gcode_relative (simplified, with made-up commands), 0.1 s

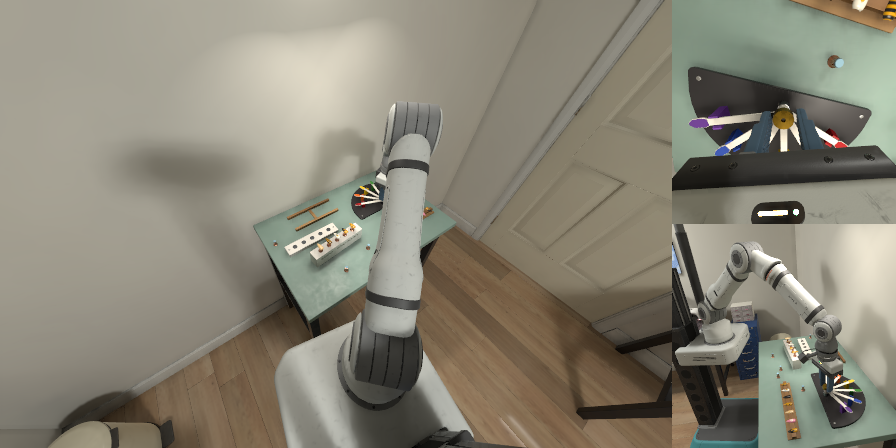R 588 -345 53, 0 0 -100, -51 86 0, 30. Camera -5 120 706, 60 -25 -76, -39 -92 0

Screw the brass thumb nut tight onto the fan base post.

G91 G1 X0.0 Y0.0 Z0.0 A0.0 B0.0 C0.0 S40.2
